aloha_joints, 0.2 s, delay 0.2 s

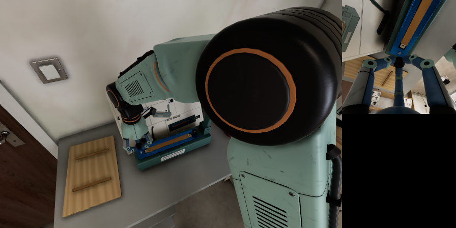R joints -26 16 104 -4 53 -153, 411 203 126, 0 0 -100, -100 -4 0, 19, tips 0 -17 146, 15 9 146, -16 9 146. Torso joints 281. Base. Camera 50 186 635, 67 -21 -71, -30 -96 0
[-0.458, 0.285, 1.820, -0.073, 0.917, -2.679, 0.14, 0.000, -0.017, 0.146, 0.015, 0.009, 0.146, -0.016, 0.009, 0.146, 0.281, 0.000, 0.000, 0.000]

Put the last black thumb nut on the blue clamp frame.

[-0.456, 0.296, 1.832, -0.074, 0.893, -2.687, 0.03, 0.000, -0.009, 0.143, 0.005, 0.003, 0.141, -0.006, 0.003, 0.141, 0.281, 0.000, 0.000, 0.000]
